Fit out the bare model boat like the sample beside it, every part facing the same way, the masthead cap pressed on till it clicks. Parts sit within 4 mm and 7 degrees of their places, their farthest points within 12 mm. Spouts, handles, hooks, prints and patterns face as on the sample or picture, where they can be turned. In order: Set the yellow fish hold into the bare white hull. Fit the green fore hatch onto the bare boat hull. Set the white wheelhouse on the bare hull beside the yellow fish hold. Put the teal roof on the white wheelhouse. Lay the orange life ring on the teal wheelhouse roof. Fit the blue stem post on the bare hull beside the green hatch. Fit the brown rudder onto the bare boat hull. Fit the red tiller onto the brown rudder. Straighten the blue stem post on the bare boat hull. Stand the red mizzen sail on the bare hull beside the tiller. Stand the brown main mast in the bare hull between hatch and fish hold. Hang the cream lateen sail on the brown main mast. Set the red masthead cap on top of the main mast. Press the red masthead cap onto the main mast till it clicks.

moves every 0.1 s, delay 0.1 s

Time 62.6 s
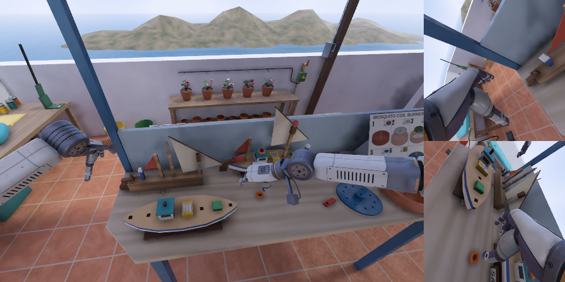C538 R544633351501596528402494521050t515502624i515591625m506544574r491540566l479539560e626555289 L397608356469595495515499401096t515512623i521394624m504394625r487393622l472396602e374575263

R529524509505485494500e503509495
R518522507503491496500e500510499
R508519505e497510503
R502512502501498500500e497504504
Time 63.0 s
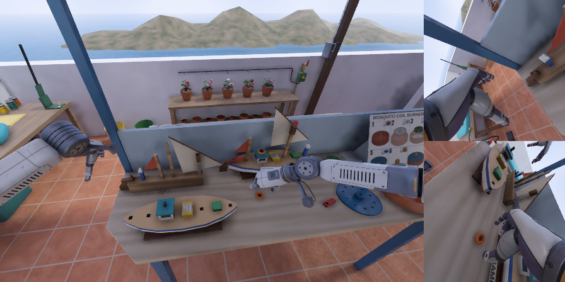C538 R553642354501594534400499505050t515502624i515591625m506544574r491540566l479539560e627559287 L397608356468595495515499401096t515512623i521394624m504394625r487393622l472396602e373575263

Re499503501
R500500500
hold
hold
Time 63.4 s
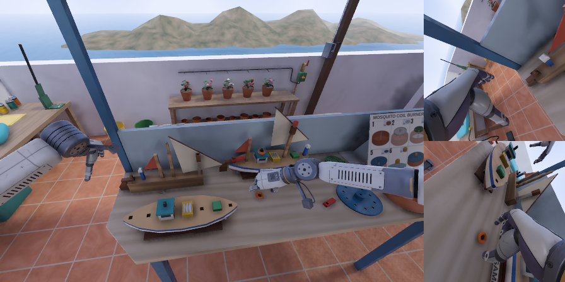C538 R554644355501594534400499504050t515502624i515591625m506544574r491540566l479539560e627560287 L397608356468595495515499401096t515512623i521394624m504394625r487393622l472396602e373575263

R499503501t500507500i500494500
R499506501
R500510502500501499500t500507500i500494500
R501513502t500506500i500494500
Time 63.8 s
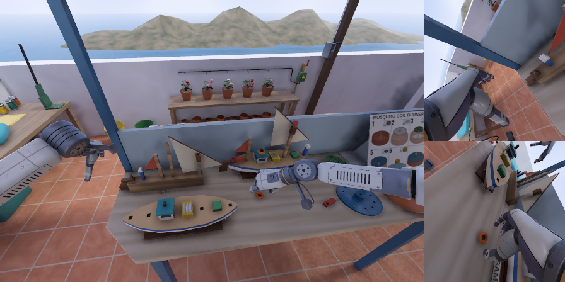C538 R554646355501594534400499504042t515508624i515585625m506544574r491540566l479539560e626561288 L397608356468595495515499401096t515512623i521394624m504394625r487393622l472396602e374575263

R500514502t500505500i500494500
R500514501t500504500i500494500
R500511502t500504500i500495500
R500509501i500495500
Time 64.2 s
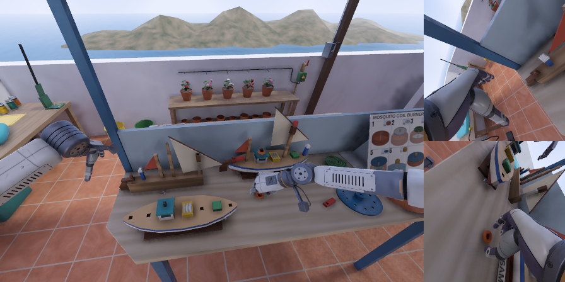C538 R554651356502594534400500505032t515514624i515578625m506544574r491540566l479539560e625563289 L397608356468595495515499401096t515512623i521394624m504394625r487393622l472396602e373575263

R500506502t500504500i500495500
R500506501t500504500i500495500
Rt500504500i500496500
Rt500504500i500496500
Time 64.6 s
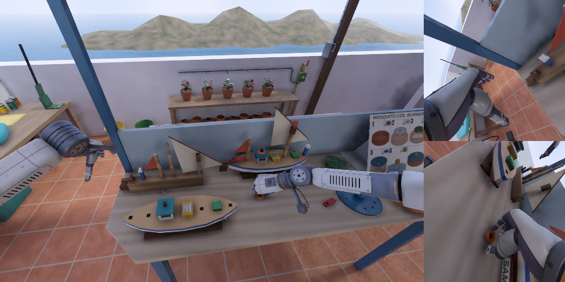C538 R554654356502594534400500505025t515518624i515572625m506544574r491540566l479539560e624565290 L397608356468595495515499401096t515512623i521394624m504394625r487393622l472396602e373575263

Rt500503500i500496500
Rt500504500i500495500
Ri500495500
Rt500499500i500499500
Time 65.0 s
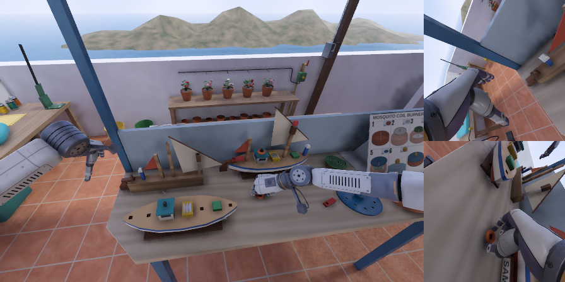C538 R554654356502594534400500505020t515522624i515570626m506544574r491540566l479539560e624565290 L397608356468595495515499401096t515512623i521394624m504394625r487393622l472396602e374575263

Rt500505499i501494498m500500499l500500499
Rt501511498i502489497m500500497r500500497l501500497
Rt501514497i502486496
Rt501509498i501492498m500500497r500500497l501501497
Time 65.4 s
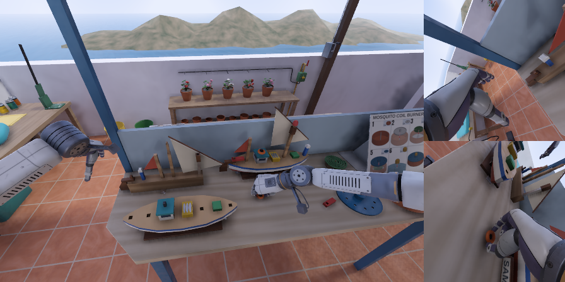C538 R554654356502594534400500505018t515523624i515568625m507544572r491540564l479539558e624565290 L397608356468595495515499401096t515512623i521394624m504394625r487393622l472396602e373575263

Rt501504499i501495499m500500497r500500497l500500497
Rm500500497
Rm500500497r499500497l500500498
Rt500506499l501500502
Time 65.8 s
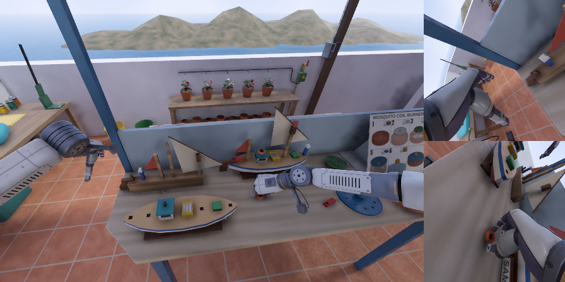C538 R554654356502594534400500505019t515522624i515568625m507544568r490540560l479539554e624565290 L397608356468595495515499401096t515512623i521394624m504394625r487393622l472396602e373575263

Ri500496499
hold
Rl501499501
hold
Rl501499501
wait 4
R500493500
R497485499
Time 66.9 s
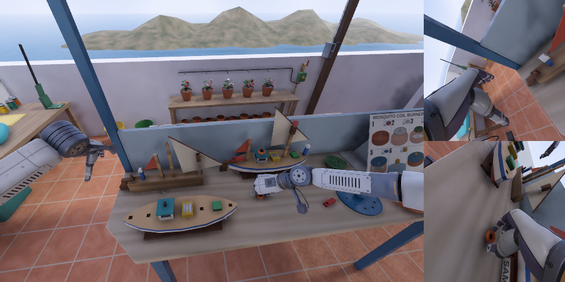C538 R554654356502594534400500505019t515522624i515568625m507544567r490540559l480538557e624565290 L397608356468595495515499401096t515512623i521394624m504394625r487393622l472396602e373575263

R489475497500501500500e501482502
R478470493
R466464490500502500500
R458463487499503500500
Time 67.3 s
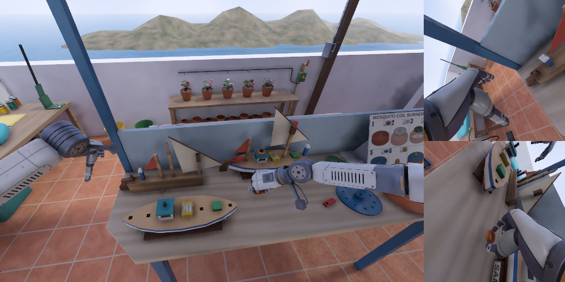C538 R548644355502594534400500506019t515522624i515568625m507544567r490540559l480538557e624559291 L397608356468595495515499401096t515512623i521394624m504394625r487393622l472396602e373575263

R455462486499503500500
R455463485499503500500
R456463485500503500500
R455463485500503500500
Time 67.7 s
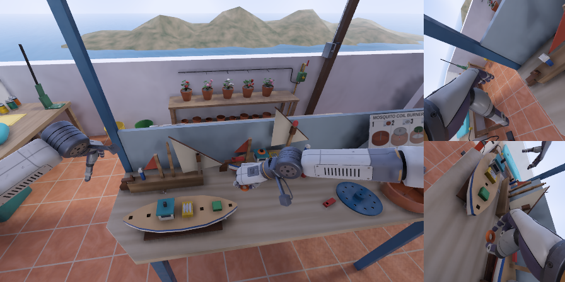C538 R532630349504594534400501509019t515523624i515568625m507544567r490540559l480538557e620552296 L397608356468595495515499401096t515512623i521394624m504394625r487393622l472396602e374575263

R453465485500503500500e477486521
R451469484499503500500
R448472483500503501500
R447478483500503501500
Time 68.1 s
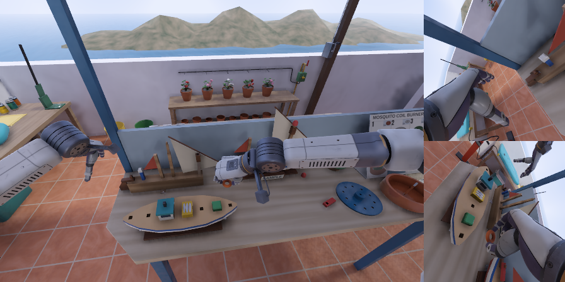C538 R513616343505594534401501513019t515523624i515568625m507544567r490540559l480538557e612546303 L397608356468595495515499401096t515512623i521394624m504394625r487393622l472396602e373575263

R446484482500503500500
R444489482500503500500e450496528
R443494482500503500500e446497526
R442497482500503500500
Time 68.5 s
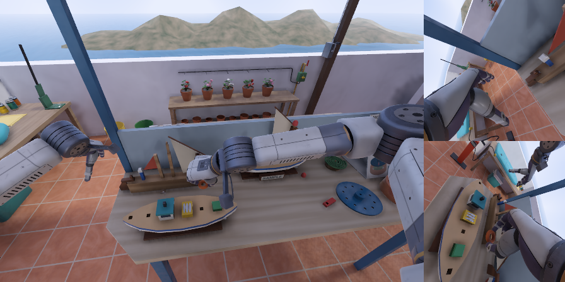C538 R492610336506594534401501517019t515523624i515568625m507544567r490540559l480538557e596545314 L397608356468595495515499401096t515512623i521394624m504394625r487393622l472396602e373575263

R443499481500503500500
R445501481500503500500
R453507484e449507510
R464514488500501501500
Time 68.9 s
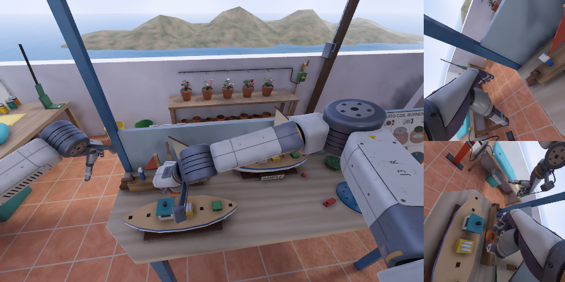C538 R470610329508594533402501521019t515523624i515568625m507544567r490540559l480538557e573546322 L397608356468595495515499401096t515512623i521394624m504394625r487393622l472396602e374575263

R480518494500501501500
R492517497
R499511500
hold
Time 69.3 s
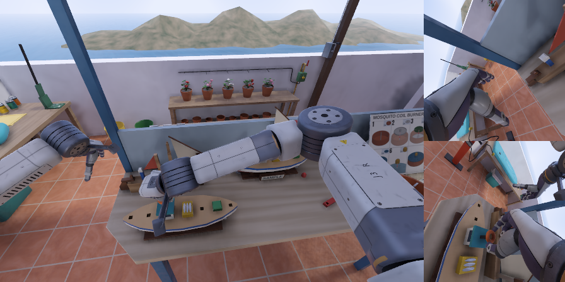C538 R463616327508594533403501522019t515523624i515568625m507544567r490540559l480538557e562551323 L397608356468595495515499401096t515512623i521394624m504394625r487393622l472396602e374575263

R500501500
hold
hold
R502501500500500499500
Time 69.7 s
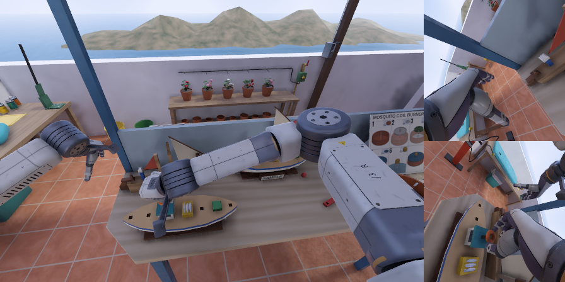C538 R463617327508594533402500522019t515523624i515568625m507544567r490540559l480538557e562552324 L397608356468595495515499401096t515512623i521394624m504394625r487393622l472396602e374575263

R502502499499500499500
R501503499
R500503500
R500503500
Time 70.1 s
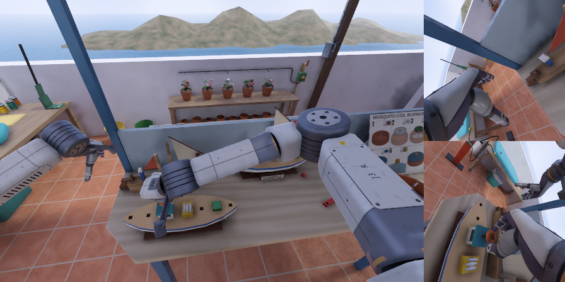C538 R463618326509594532402501522019t515523624i515568625m507544567r490540559l480538557e562552324 L397608356468595495515499401096t515512623i521394624m504394625r487393622l472396602e373575263

R500503500
R500504500
R500504500
hold
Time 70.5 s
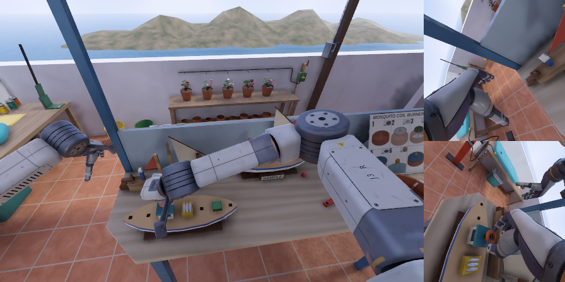C538 R463619326509594532402501522019t515523624i515568625m507544567r490540559l480538557e561553324 L397608356468595495515499401096t515512623i521394624m504394625r487393622l472396602e373575263

R500501500
hold
hold
R500505500
R500510500
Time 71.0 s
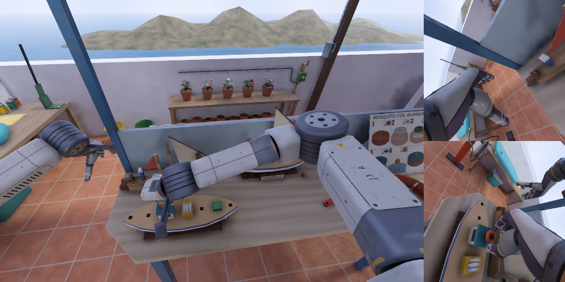C538 R463620326509594532402501522019t515523624i515568625m507544567r490540559l480538557e561553324 L397608356468595495515499401096t515512623i521394624m504394625r487393622l472396602e373575263

R501512500
R501509500
R500505501
hold
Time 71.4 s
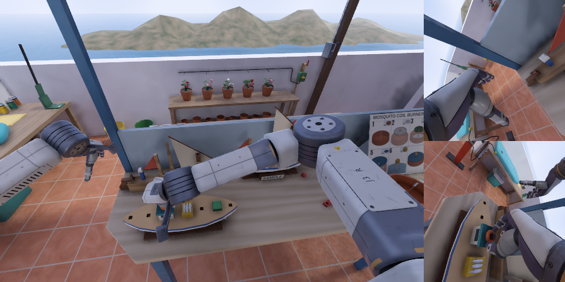C538 R463623326509594532402501522019t515523624i515568625m507544567r490540559l480538557e561556323 L397608356468595495515499401096t515512623i521394624m504394625r487393622l472396602e374575263

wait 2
Lm500501500
Li498500500m500515500r500508501l500501501
Li496500500m500547485r500538496l502520507
Li495500500m501554465r502562471l505552498
